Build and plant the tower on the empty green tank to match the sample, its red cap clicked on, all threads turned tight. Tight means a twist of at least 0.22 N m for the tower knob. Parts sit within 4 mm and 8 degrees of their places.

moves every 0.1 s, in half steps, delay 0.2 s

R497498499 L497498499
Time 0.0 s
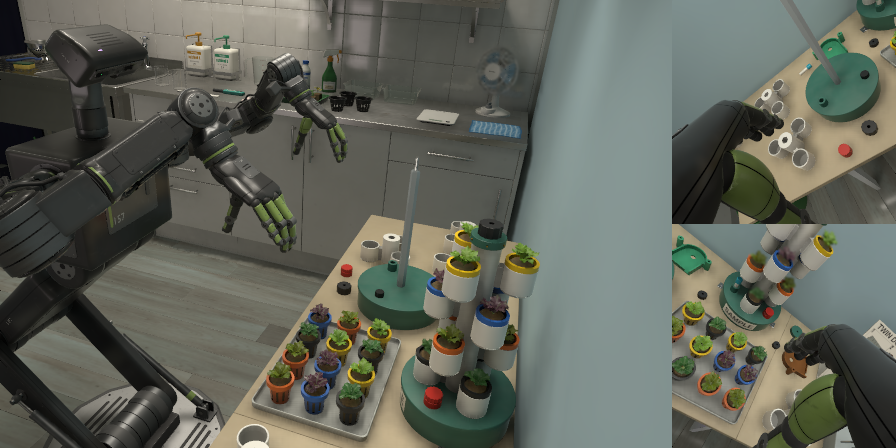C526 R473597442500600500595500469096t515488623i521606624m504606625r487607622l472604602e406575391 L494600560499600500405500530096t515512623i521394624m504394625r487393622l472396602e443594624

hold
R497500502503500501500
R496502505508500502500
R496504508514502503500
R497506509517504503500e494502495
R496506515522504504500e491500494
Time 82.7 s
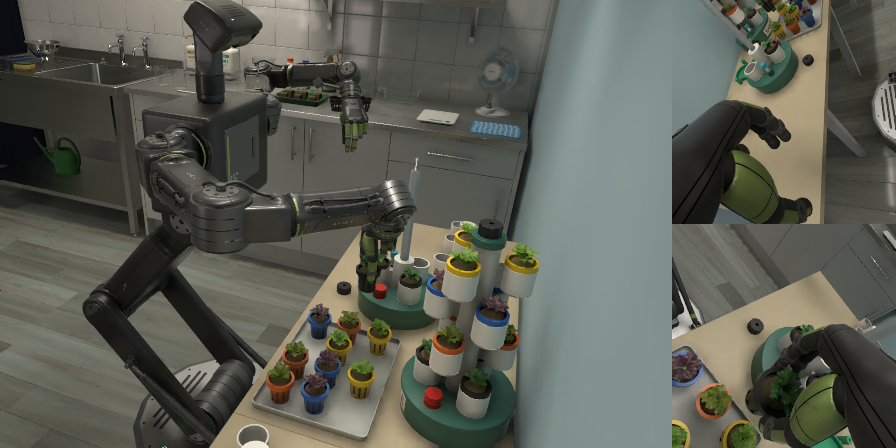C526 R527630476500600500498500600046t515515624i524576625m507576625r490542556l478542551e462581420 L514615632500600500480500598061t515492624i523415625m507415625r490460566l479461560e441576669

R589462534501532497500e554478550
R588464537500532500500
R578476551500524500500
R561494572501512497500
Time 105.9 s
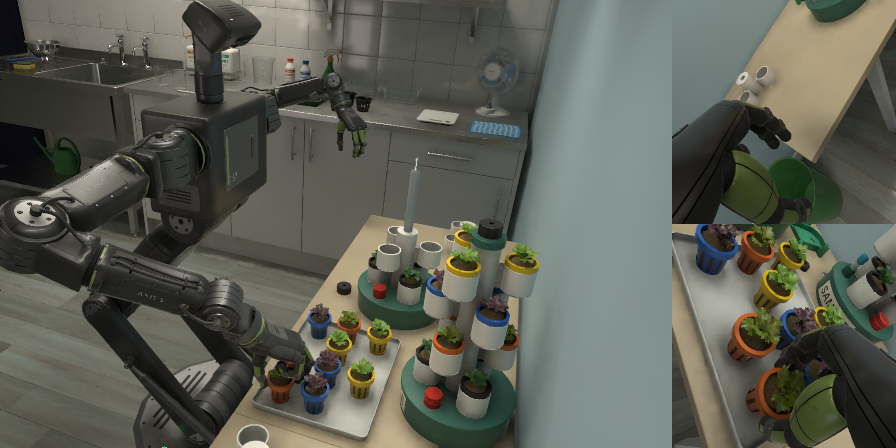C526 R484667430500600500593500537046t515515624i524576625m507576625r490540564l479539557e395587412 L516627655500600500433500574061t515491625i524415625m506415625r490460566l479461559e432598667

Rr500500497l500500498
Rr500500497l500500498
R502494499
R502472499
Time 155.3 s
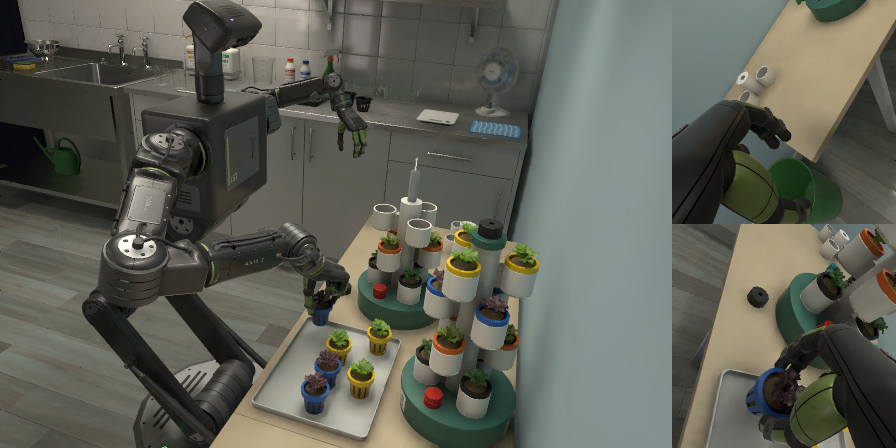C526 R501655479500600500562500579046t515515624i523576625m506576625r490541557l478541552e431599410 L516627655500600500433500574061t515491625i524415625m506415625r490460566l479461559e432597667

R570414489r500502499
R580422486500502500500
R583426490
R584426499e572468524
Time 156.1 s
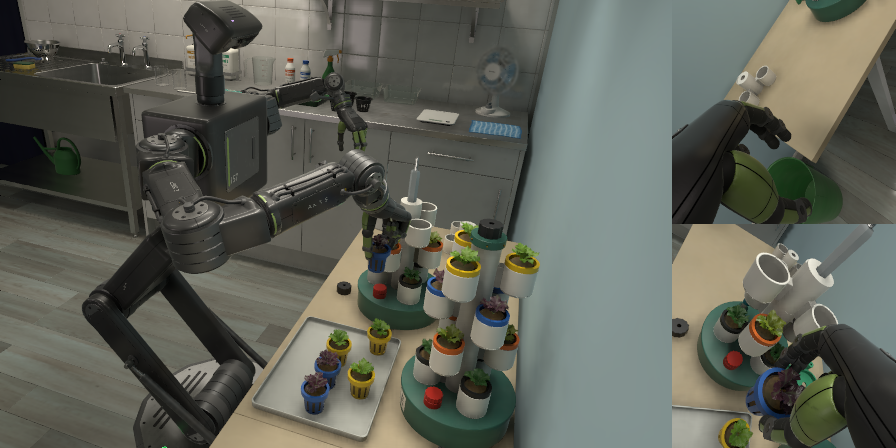C526 R531618478500600500562500578046t515515624i523576625m506576625r490543556l478542551e454586416 L516627655500600500433500574061t515491625i524415625m506415625r490460566l479461559e432598667

R560426556
R556428561
R547452555
R534492542
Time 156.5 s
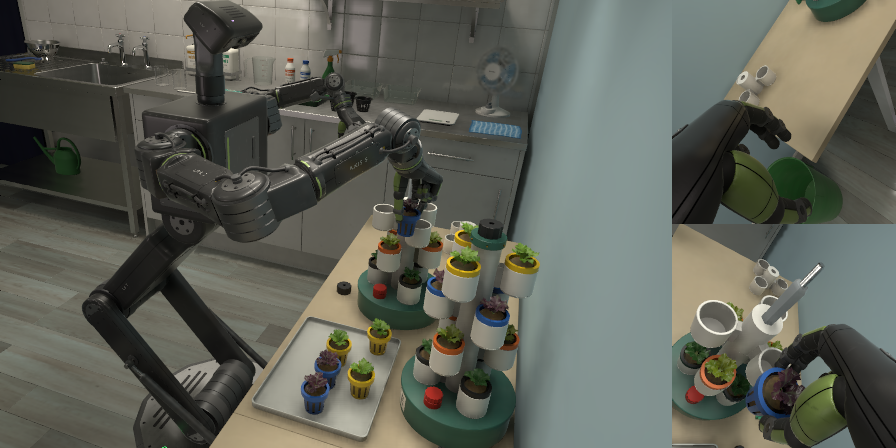C526 R545602489500600500563500578046t515515624i523576625m506576625r490543556l478542551e471578427 L517627655500600500433500574061t515491625i524415625m506415625r490460566l479461559e432598667

R520516523
hold
hold
hold
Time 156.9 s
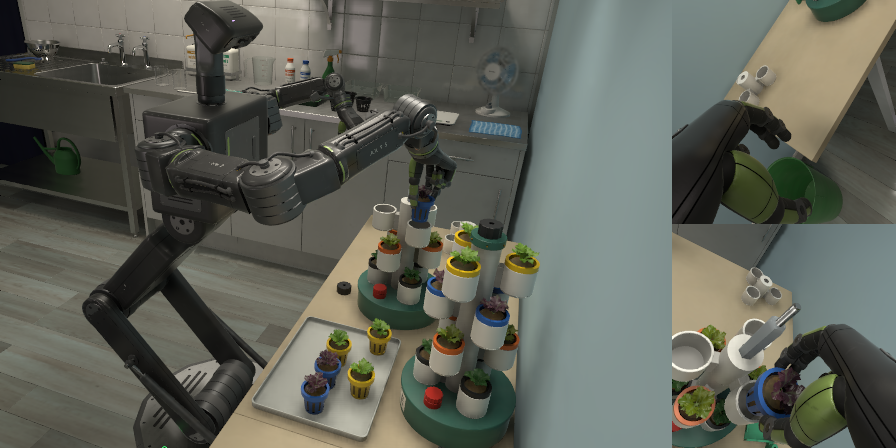C526 R552600497500600499563501578046t515515624i523576625m506576625r490543556l478542551e479575436 L517627655500600500433500574061t515491625i524415625m506415625r490460566l479461559e432598667

R497498499
Re500494500
hold
hold
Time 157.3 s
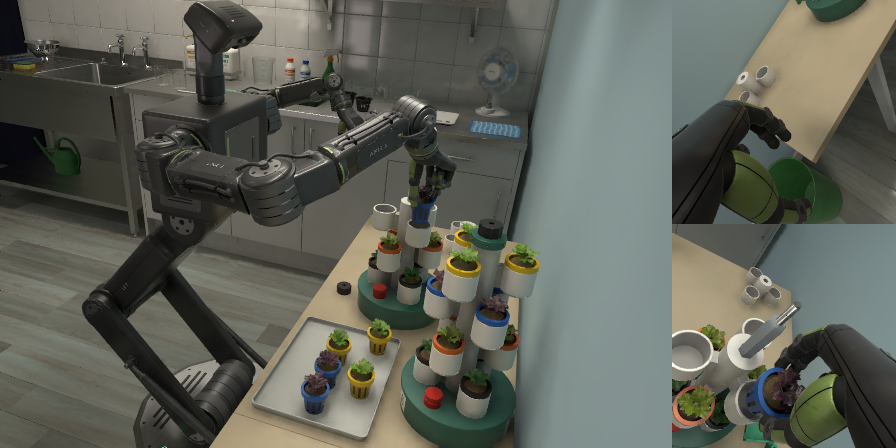C526 R552600497500600500563500578046t515515624i523576625m506576625r490543556l478542551e479576436 L516627655500600500433500574061t515491625i524415625m506415625r490460566l479461559e432598667

R499512498
R500524500503502501500
R500530500
R499528498
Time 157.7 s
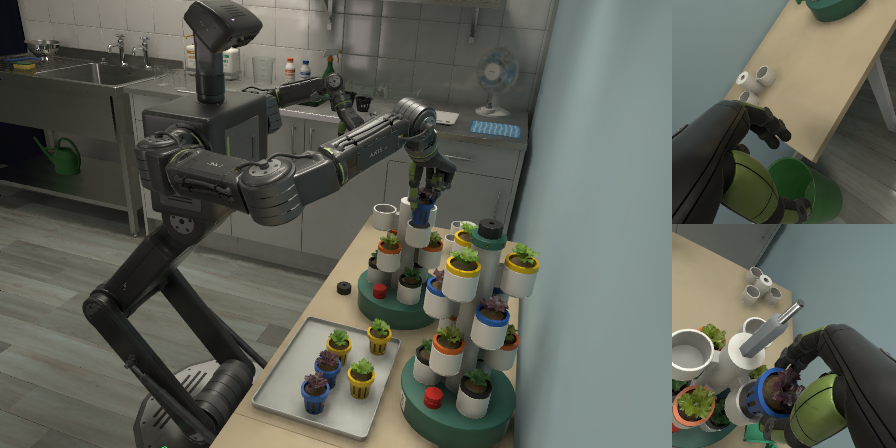C526 R552602497500600500563500578046t515515624i523576625m506576625r490543556l478542551e479576436 L516627655500600500433500574061t515491625i524415625m506415625r490460566l479461559e432597667

R497528499
R496528498
R496528498
R496524498
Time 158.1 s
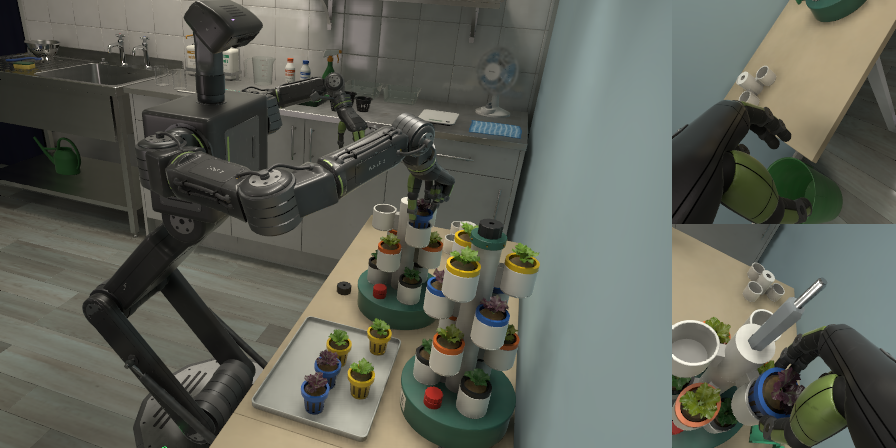C526 R552608498500600501564500577046t515515624i523576625m506576625r490543556l478542551e479579435 L517627655500600500433500574061t515491625i524415625m506415625r490460566l479461559e432597667

R497514499
R497502499
hold
hold
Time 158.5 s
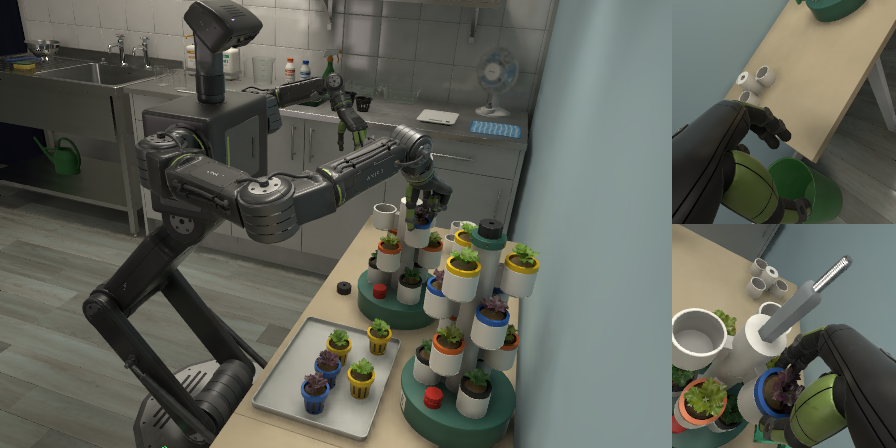C526 R552613497500600501564499577046t515515624i523576625m506576625r490543556l478542551e478582434 L517627655500600500433500574061t515491625i524415625m506415625r490460566l479461559e432597667

hold
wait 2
R496500498
hold
hold
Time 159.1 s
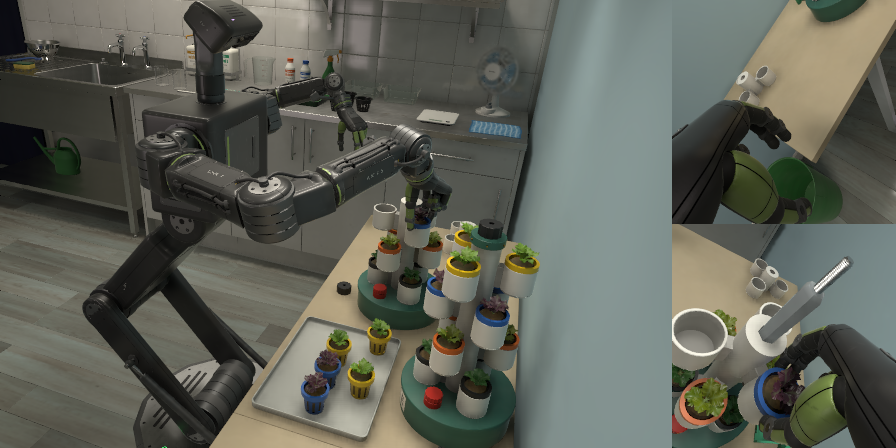C526 R551613497500600501564500577046t515515624i523576625m506576625r490543556l478542551e478582434 L517627655500600500433500574061t515491625i524415625m506415625r490460566l479461559e432597667

hold
Rt500506500i500497500m500497500
Rt501500500i500499500m500499500
Rt500498500i500502500m500502500
Rt500496500i500504500m500504500
Rt500493500i500509500m500510500r500499502l500499501
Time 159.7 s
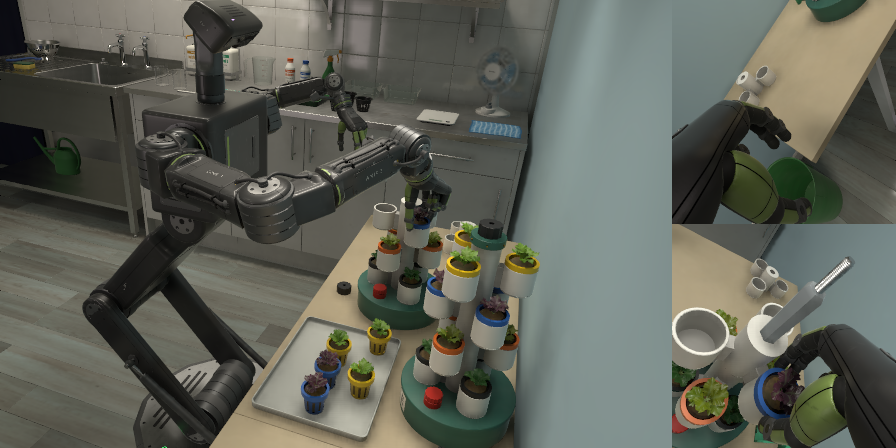C526 R551613497500600501564499577048t515514624i524577625m506576626r490543556l478542551e478582434 L517627655500600500433500574061t515491625i524415625m506415625r490460566l479461559e432597667

Rt500494500r500498505l501498505
Rt500497500m500505500r500499504l500499503
Ri500501500r500497504l501498503
Rr500498504l501498503
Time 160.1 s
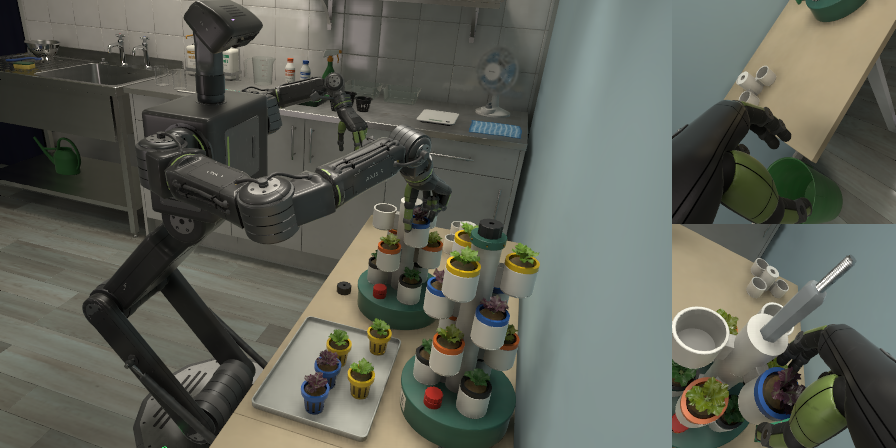C526 R551613497500600501564500577063t515507624i524585625m506586626r490542559l478540554e478583434 L517627655500600500433500574061t515491625i524415625m506415625r490460566l479461559e432597667

hold
R499482498e502482503
R499454498r500500502l500500501
R493426490499500498500
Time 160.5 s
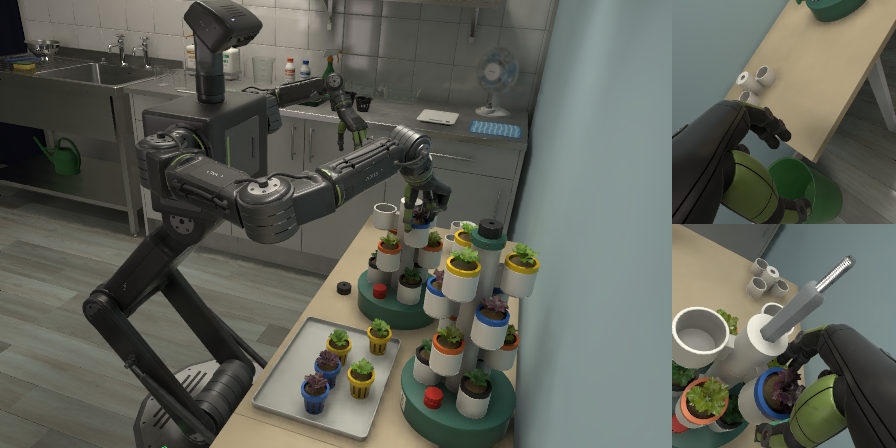C526 R551613497500600501564500577064t515507624i524586625m506586626r490540564l479538557e478583434 L517627655500600500433500574061t515491625i524415625m506415625r490460566l479461559e432597667

R484410480498504497500l500501501
R467416459497510495500r500501501
R446440435493516493500l500501501
R433466420492520491500e424480438
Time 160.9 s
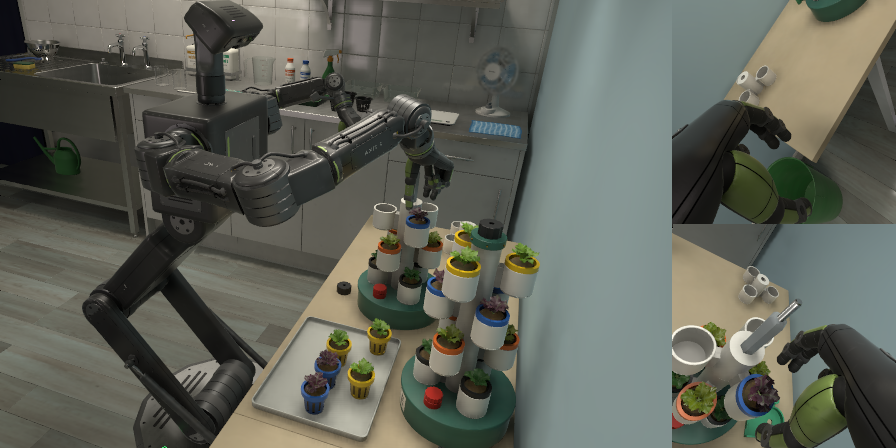C526 R549597495502600500565499576064t515507624i524586625m506586626r490540565l479539559e477575434 L517627655500600500433500574061t515491625i524415625m506415625r490460566l479461559e432598667

R430488415490522492500e417490438
R431510416490522492500e413502443
R434534421490520492500
R440554427491518494500
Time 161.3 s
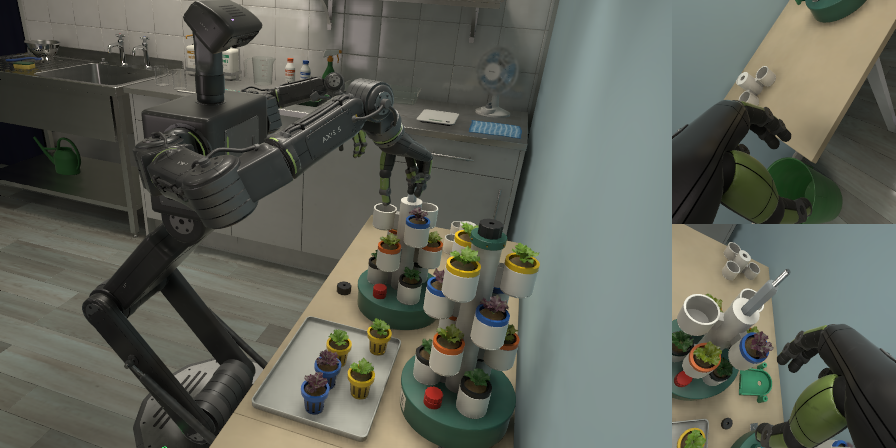C526 R535591477507599492576499565064t515507624i524586625m506586626r490541566l478539559e462571422 L516627655500600500433500574061t515491625i524415625m506415625r490460566l479461559e432597667

R446568435491516494500
R451578439491516497500
R454584444491514497500
R458588449492512496500
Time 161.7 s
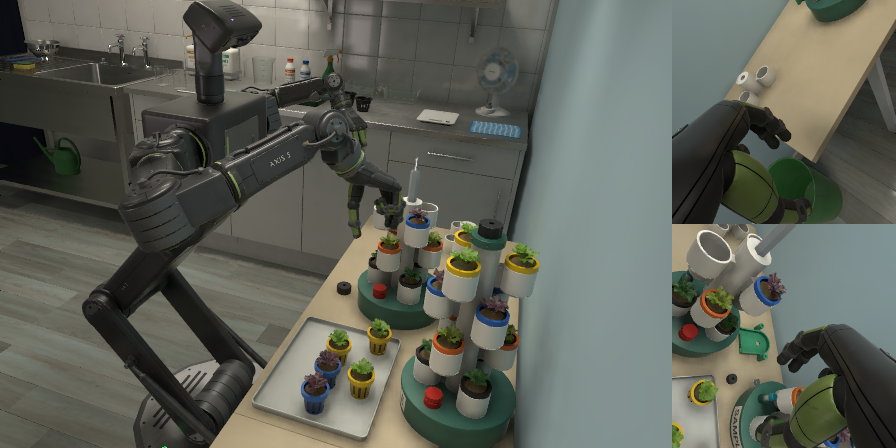C526 R523604462511598484584499554064t515507624i524586625m506586626r490541566l478539559e442576412 L516627655500600500433500574061t515491625i524415625m506415625r490460566l479461559e432597667

R460590452493512497500
R463590453493512497500
R463592453493512497500
R465594456493510497500
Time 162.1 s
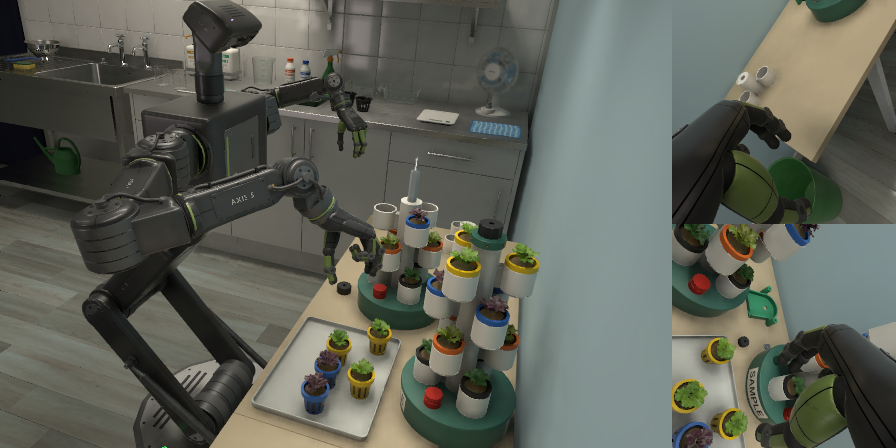C526 R514623451512597477589500545064t515507624i524586625m506586626r490541566l478539559e426584408 L516627655500600500433500574061t515491625i524415625m506415625r490460566l479461559e432597667

R470596463496508498500
R480594475497506499500
R491586487497504499500
R498562497e510508500
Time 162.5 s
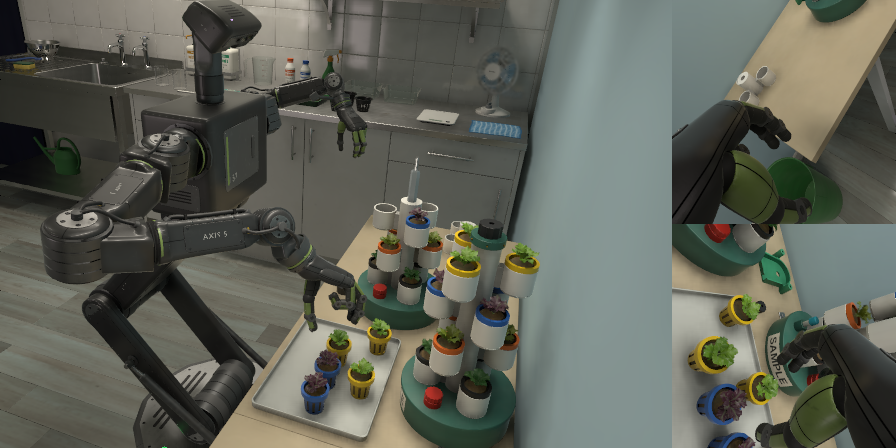C526 R506644442512595472592500538064t515507624i524586625m506586626r490541566l478539559e414589408 L516627655500600500433500574061t515491625i524415625m506415625r490460566l479461559e432597667

R500528500
hold
hold
hold
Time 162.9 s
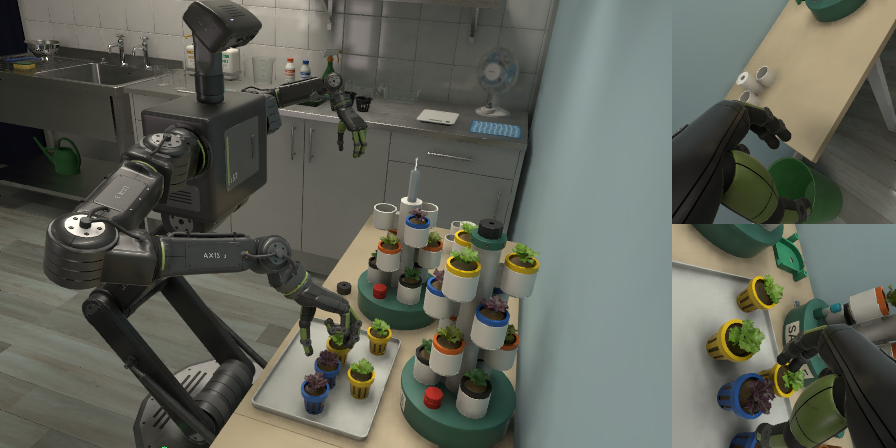C526 R506655441512595471593500537064t515507624i524586625m506586626r490541566l478539559e414591408 L516627655500600500433500574061t515491625i524415625m506415625r490460566l479461559e432597667

hold
R503498498
hold
hold
R502500499
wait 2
R501518497
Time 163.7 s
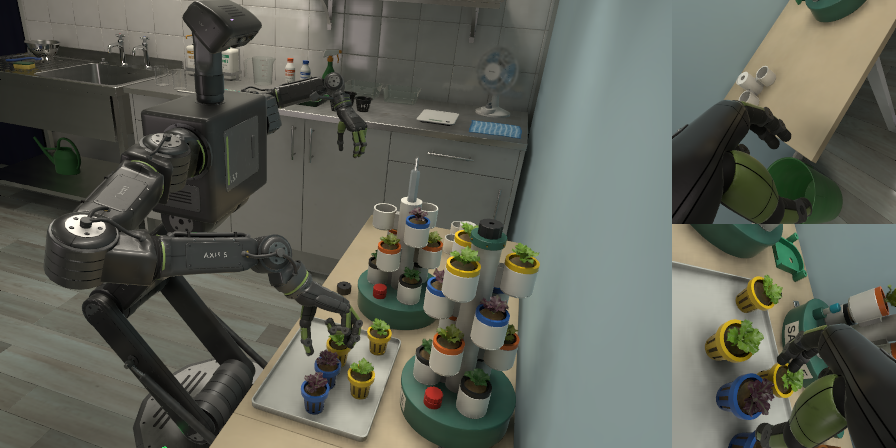C526 R506655441512595471593500537064t515507624i524586625m506586626r490541566l478539559e414591408 L516627655500600500433500574061t515491625i524415625m506415625r490460566l479461559e432597667

R502536496
R501540494501500502500
R501534497
R500530500
